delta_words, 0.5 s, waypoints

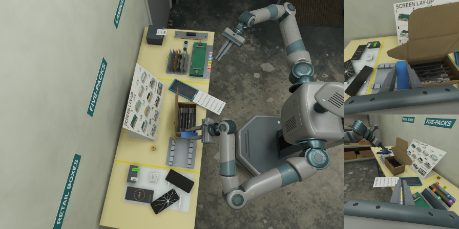R 191 1132 753, -60 50 -63, -72 0 69, 6. L -2 1215 310, -74 67 4, 6 0 100, 35. Base. Camera 1360, -7 94 34, 100 7 0

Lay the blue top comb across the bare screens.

R down 1 tipaway 0 open 2 L left 7 down 16 away 107 ccw 1 close 10 B500500500
